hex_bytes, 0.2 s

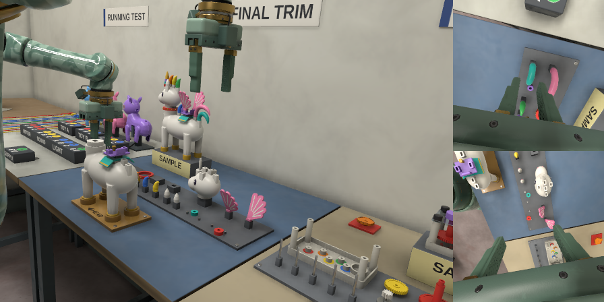R -26 53 701, 0 100 0, 68 0 74, 76. L -346 263 986, 0 100 -1, 68 1 74, 28. Base. Camera 355, 2 25 97, 100 -8 0

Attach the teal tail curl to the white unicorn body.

8008008008008008004EB86C82A8BC800800800BF0800800800
